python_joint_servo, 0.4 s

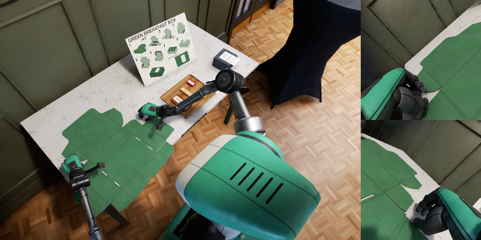R joints -61 139 29 96 -13 -24 135, 629 -222 800, 33 9 -94, 91 23 34, 12, tips 15 33 125, 21 60 125, 4 60 125, -12 61 122, -28 63 109. L joints 50 30 -42 76 31 -38 18, 705 171 800, 33 -8 -94, -91 24 -34, 12, tips 15 -33 124, 21 -60 126, 4 -60 125, -12 -61 122, -27 -63 109. Torso joints 214. Base. Camera 88 217 1864, 30 -44 -85, -80 -60 3
right.servo_j([-1.063, 2.423, 0.506, 1.676, -0.231, -0.416, 2.363])
right.gripper.move(0.012)
right.move_thumb(0.015, 0.033, 0.125)
right.move_index(0.021, 0.060, 0.125)
right.move_middle(0.004, 0.060, 0.125)
right.move_ring(-0.012, 0.061, 0.122)
right.move_little(-0.028, 0.063, 0.109)
left.servo_j([0.879, 0.531, -0.739, 1.320, 0.542, -0.662, 0.318])
left.gripper.move(0.012)
left.move_thumb(0.015, -0.033, 0.124)
left.move_index(0.021, -0.060, 0.126)
left.move_middle(0.004, -0.060, 0.125)
left.move_ring(-0.012, -0.061, 0.122)
left.move_little(-0.027, -0.063, 0.109)
torso.move(0.214)
base.move(0.000, 0.000, 0.000)

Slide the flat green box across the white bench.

right.servo_j([-1.067, 2.422, 0.506, 1.675, -0.233, -0.415, 2.364])
right.gripper.move(0.019)
right.move_thumb(0.015, 0.027, 0.126)
left.servo_j([0.878, 0.529, -0.739, 1.319, 0.540, -0.661, 0.320])
left.gripper.move(0.017)
left.move_thumb(0.017, -0.029, 0.126)
left.move_middle(0.004, -0.060, 0.126)
base.move(-0.008, 0.008, -0.018)
